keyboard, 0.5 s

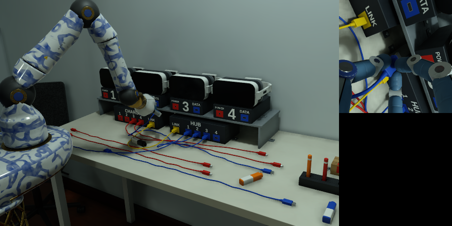R -96 483 1439, 31 51 80, 90 -44 -6, 11, tips 0 -15 146, 7 4 143, -16 9 147. Base. Camera 612, -2 33 94, 100 6 0

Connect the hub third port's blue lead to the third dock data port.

> d95 r9 s64 x11
